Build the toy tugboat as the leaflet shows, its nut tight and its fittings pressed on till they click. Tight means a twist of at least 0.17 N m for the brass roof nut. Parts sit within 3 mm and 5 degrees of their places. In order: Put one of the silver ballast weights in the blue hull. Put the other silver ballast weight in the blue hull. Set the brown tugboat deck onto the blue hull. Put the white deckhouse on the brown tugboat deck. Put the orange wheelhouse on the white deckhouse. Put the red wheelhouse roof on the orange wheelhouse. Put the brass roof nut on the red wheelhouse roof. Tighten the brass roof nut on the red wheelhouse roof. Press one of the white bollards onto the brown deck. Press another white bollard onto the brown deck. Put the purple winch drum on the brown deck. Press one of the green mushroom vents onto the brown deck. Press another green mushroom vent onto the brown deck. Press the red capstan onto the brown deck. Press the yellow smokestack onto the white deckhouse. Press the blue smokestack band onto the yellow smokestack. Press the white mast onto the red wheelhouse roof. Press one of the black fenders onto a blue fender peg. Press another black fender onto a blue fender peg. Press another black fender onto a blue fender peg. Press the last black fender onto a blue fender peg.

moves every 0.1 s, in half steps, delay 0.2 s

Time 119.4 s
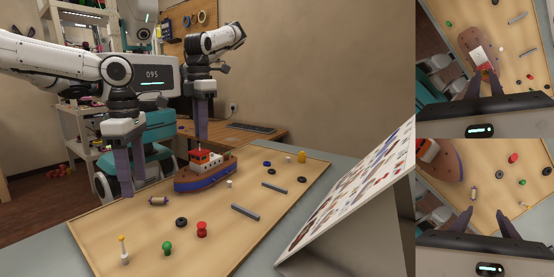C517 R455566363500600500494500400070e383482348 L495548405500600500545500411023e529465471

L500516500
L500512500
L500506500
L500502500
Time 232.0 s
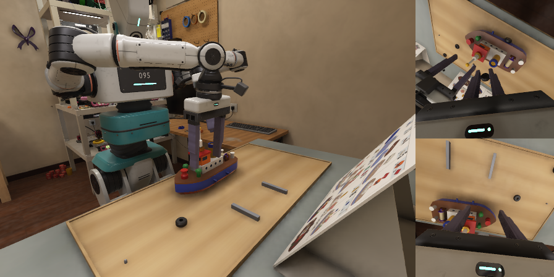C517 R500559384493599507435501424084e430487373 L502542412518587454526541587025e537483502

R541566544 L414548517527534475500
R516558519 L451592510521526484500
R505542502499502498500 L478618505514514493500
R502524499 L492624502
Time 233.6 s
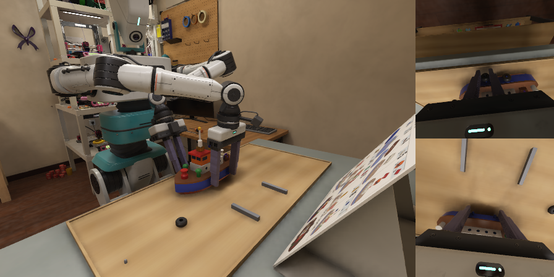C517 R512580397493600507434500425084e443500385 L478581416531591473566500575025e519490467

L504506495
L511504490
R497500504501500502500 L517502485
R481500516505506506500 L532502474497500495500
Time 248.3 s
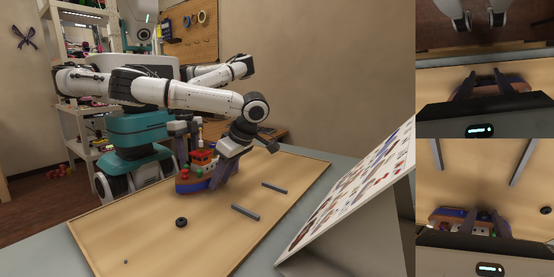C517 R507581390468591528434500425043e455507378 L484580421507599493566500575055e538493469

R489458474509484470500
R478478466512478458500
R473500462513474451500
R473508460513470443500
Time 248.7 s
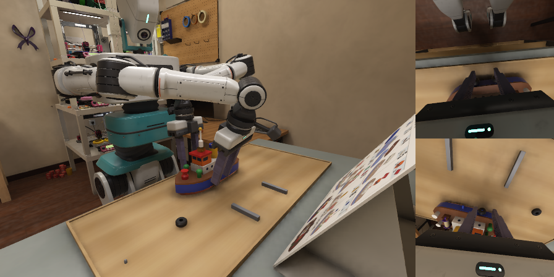C517 R508573386478593529440511421043e448501369 L485580421507599493566500575055e538493469

R474510459511464434500
R473508457506464429500
R473506457501464428500
R473504457495466426500
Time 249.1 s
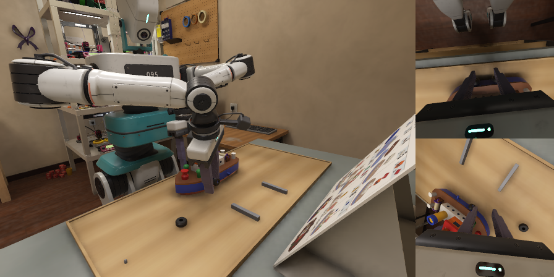C517 R502574377513593535472538412043e419504350 L485580421507599493566500575055e538493469

R472502456491468426500
R471502457488472430500
R471502457486478435500
R471502457484480439500
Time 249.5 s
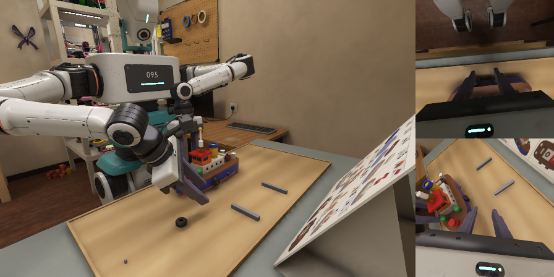C517 R496575367551575541519537409043e387514346 L484580421507599493566500575055e538493469

R466502452482484444500
R464504453484488452500
R477504469490494472500
R493502490496498488500
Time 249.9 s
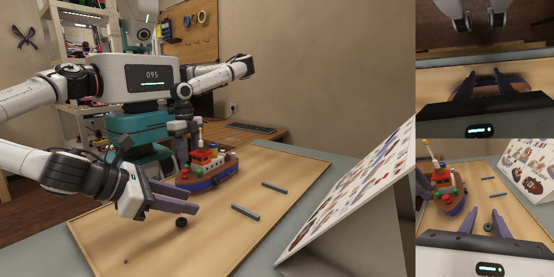C517 R489575357575550542544510411043e369523352 L485580421507599493566500575055e538493469

hold
hold
R500508500
R498518501
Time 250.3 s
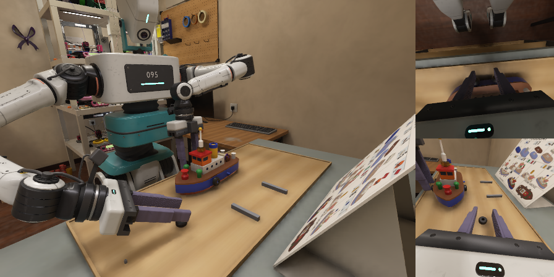C517 R486575353580542542546500411043e365526354 L485580421507599493566500575055e538493469

R498526501
R500528500499500503500
R500522500
R499512498500500500500
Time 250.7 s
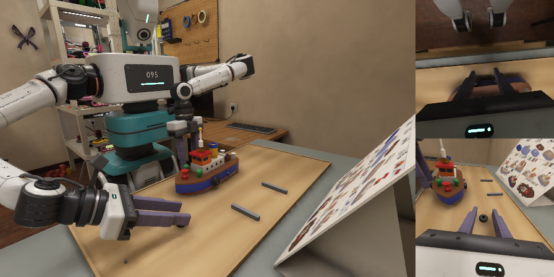C517 R485579353580542542547500411043e366528354 L485580421507599493566500575055e538493469

hold
hold
hold
R501500502500500500460
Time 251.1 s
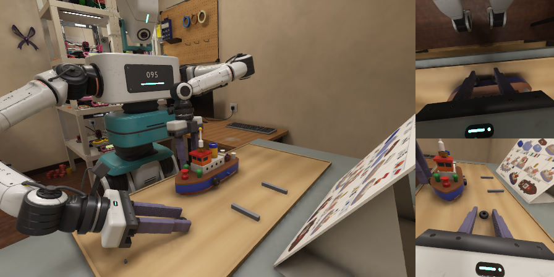C517 R485582353580542542547500412043e367529354 L485580421507599493566500575055e538493469

R500500500500500500460
R500500500500500500460
hold
R500500500500500500473
hold
R501490502501500502500
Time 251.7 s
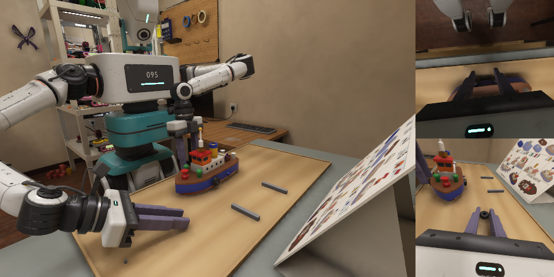C517 R485582353580542542547500412026e367529354 L485580421507599493566500575055e538493469

R502470504503500505500
R516462519507504517500
R540468547517508536500e539460475
R556476565525510552500
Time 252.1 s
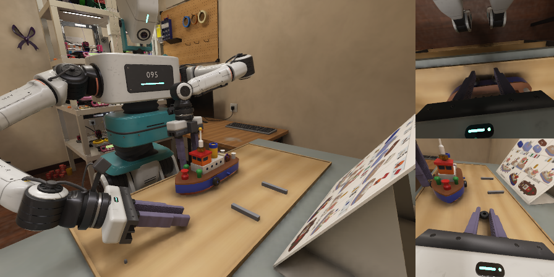C517 R486579353579543543547502411026e366527354 L485580421507599493566500575055e538493469

R557484567528514562500
R555492566526518568500
R555492566524524573500
R556492568522530577500
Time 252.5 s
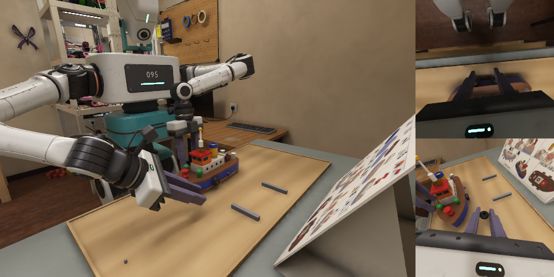C517 R496573366563562546534532411026e381519348 L485580421508599493566500575055e538493469

R554490569516532579500
R552490570514532579500
R549492565508528568500
R546496557504524555500
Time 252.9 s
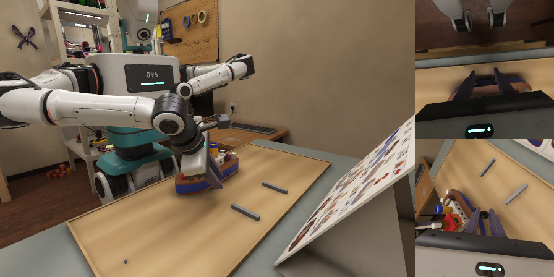C517 R507572379535580549496554416026e413509348 L485580421508599493566500575055e538493468

R543498552500522547500
R533510542500518538500
R521528527500512525500
R513540516500508518500
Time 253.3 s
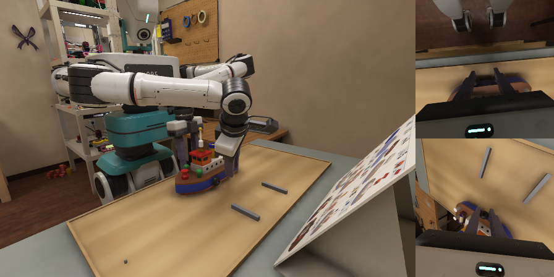C517 R519570394500587550450544425026e444504366 L484580421508599493566500575055e538493468

R514540513499508516500
R510532511497506511500
R505522504497502504500
R501512497
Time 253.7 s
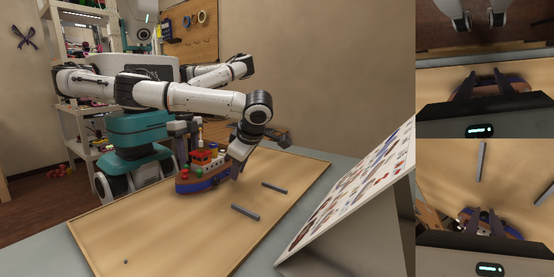C517 R523578399489585551438534430026e458510383 L484580421508599493566500575055e538493468

hold
hold
R499500498
hold
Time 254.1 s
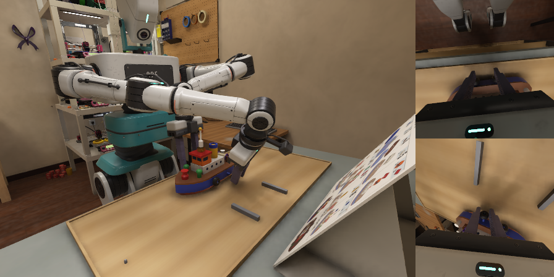C517 R523581399488586550437532430026e460512387 L484580421507599493566500575055e538493469

hold
R496498505 L504500498
R489496508 L504500495
R489496508 L503500496
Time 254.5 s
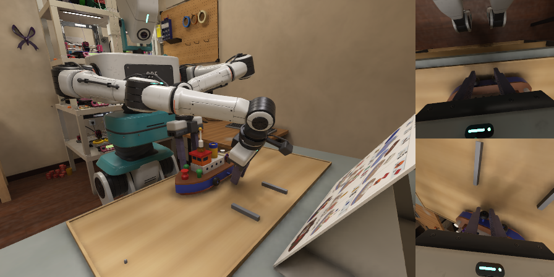C517 R523581399488586550437532430026e460512387 L484580421507599493566500575055e538493469

R492500506
R495504507500500500500
R495504507
R492502506
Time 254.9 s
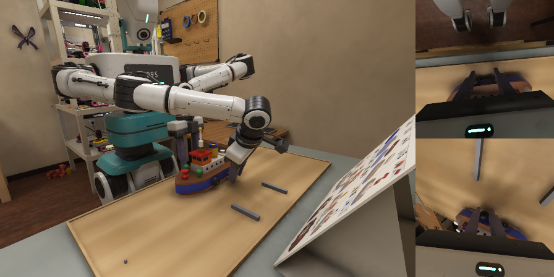C517 R521580401488586550437532430026e456511380 L485580421507599493566500575055e538493469

R488498511 L504500498
R474498523505498504500 L519500484495506496500
R464498530508496507500 L533500472494512492500
R462498531508494511500 L535498468493510490500
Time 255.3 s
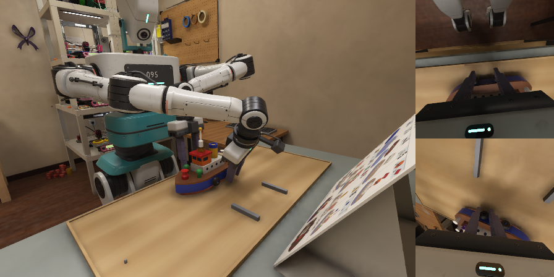C517 R519581403488586550437532430026e453510376 L485580421507600493566500575055e538493469

R471502531508492511500 L532498470491504491500
R489504522505494506500 L515498485493496495500
R503504510504496503500 L498498501496492497500
R505504502503498501500 L496498505497494499500
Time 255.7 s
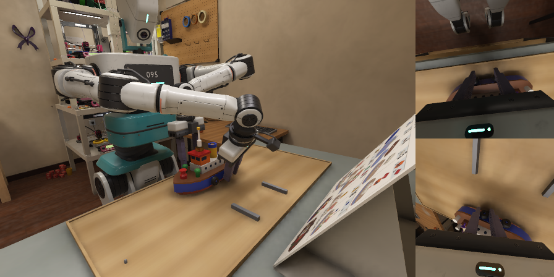C517 R518580402490586549435532431026e451509373 L485580421507600494570499572055e538493469

L496500505
L499500503499502498500
hold
R504498498499500498518 L500500500
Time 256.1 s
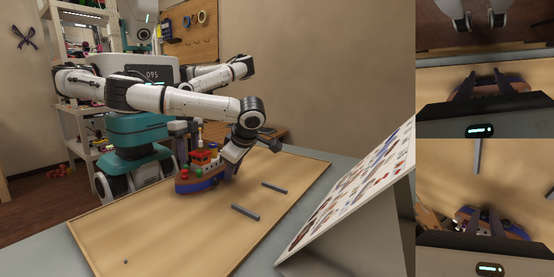C517 R518581403488586550437532430026e452510375 L485580421507600494566500575055e539494469

hold
hold
hold
hold
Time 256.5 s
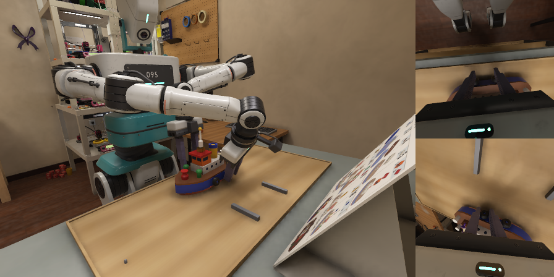C517 R518581403488586550437532429026e452510375 L485580421507600494566500575055e538494469

hold
R502500499 L500498500
R510490493 L500484500
R513474486 L501464502
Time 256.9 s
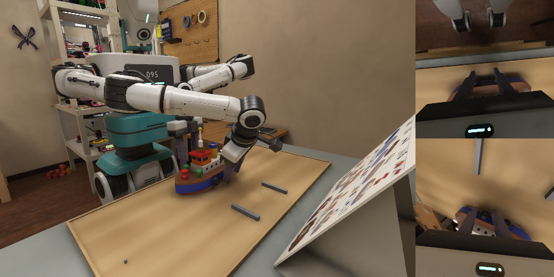C517 R519580403488586550437532429044e452510375 L485580421507600494566500575055e538494469

R500450482 L508438507
R476434476 L518420518
R441436456 L540434542
R416446438 L563458564
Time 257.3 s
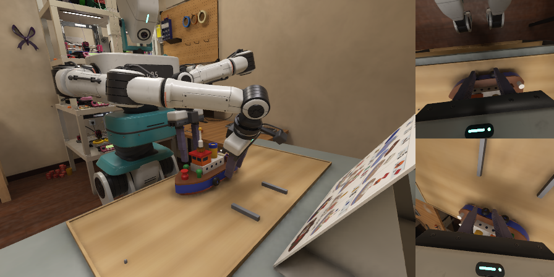C517 R519572400488586550437532429044e453507376 L486570423507600493566500575055e539489471

R406450432e406458423 L572470573e537484614
R403452431 L575474576
R400454430501500502500 L574476577
R404458433 L568478570
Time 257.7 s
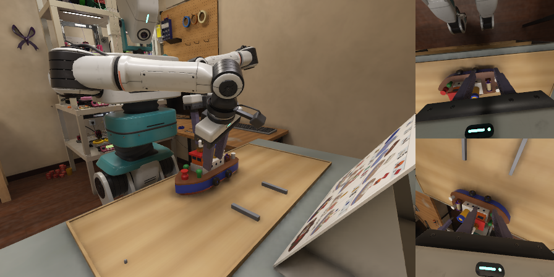C517 R501560387489586549437532429044e436498359 L500560436507599493566501575055e546484491

R418476441 L552484552
R438496455 L534490534
R467504475 L517496516
hold
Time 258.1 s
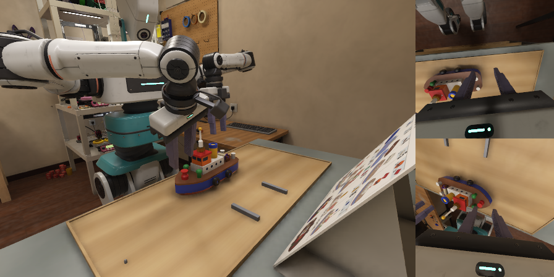C517 R481553373489586549437533430044e415493349 L513555450507600493566501575055e549485516

hold
hold
hold
hold
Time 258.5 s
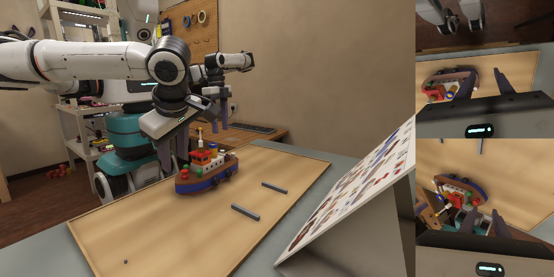C517 R479554371489586550437532430044e412494348 L514555451507600494566500575055e549486519

L502500499
hold
hold
hold
hold
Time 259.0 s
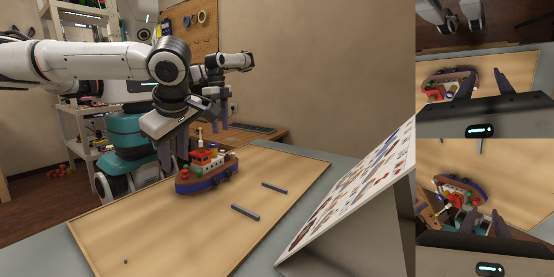C517 R479554371488586550437532430044e412494348 L514555451507600494566500575055e549486519

hold
hold
hold
hold
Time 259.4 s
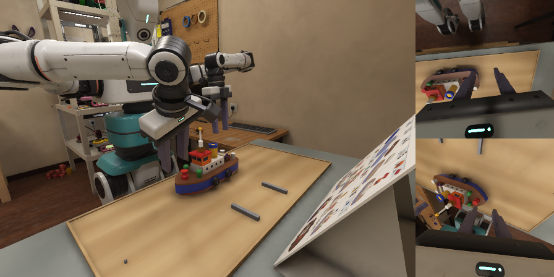C517 R479554371488586550437532430044e412494348 L514555451507600494566500575055e549486519

hold
hold
hold
hold
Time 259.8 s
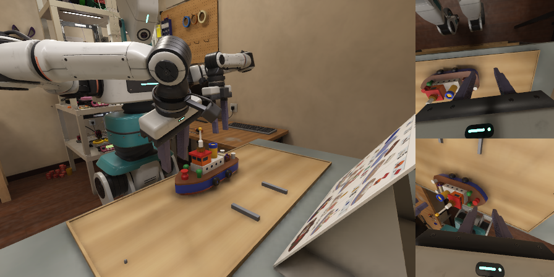C517 R479554371488586550437532430044e412494348 L514555451507600494566500575055e549486519

done
